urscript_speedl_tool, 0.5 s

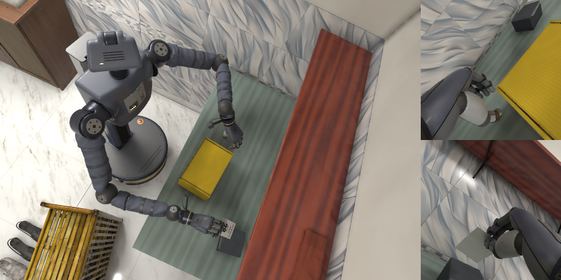R 273 1201 45, 84 47 -26, 44 -88 -16, 0, tips 15 43 123, 21 55 125, 4 53 125, -13 52 121, -28 53 109. L 323 1209 453, 3 100 -4, -64 5 77, 35, tips 15 -22 125, 21 -73 126, 4 -72 126, -13 -71 122, -27 -70 109. Base. Camera 2190, 17 92 35, 98 -18 0

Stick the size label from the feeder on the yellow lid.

speedl(in_tool([0.142, 0.041, -0.097, 0.04, -0.07, 0.10]), a=5) # right
rq_move(255) # right
set_thumb([0.000, 0.000, 0.000]) # right
set_index([0.000, 0.000, 0.000]) # right
set_middle([0.000, 0.000, 0.000]) # right
set_ring([0.000, 0.000, 0.000]) # right
set_little([0.000, 0.000, 0.000]) # right
speedl(in_tool([0.000, 0.000, 0.000, 0.00, 0.00, 0.00]), a=5) # left
rq_move(201) # left
set_thumb([0.000, 0.006, -0.001]) # left
set_index([0.000, -0.002, -0.001]) # left
set_middle([0.000, -0.004, -0.001]) # left
set_ring([0.000, -0.003, 0.000]) # left
set_little([0.000, 0.003, 0.000]) # left
set_base([0.000, 0.000, 0.000])
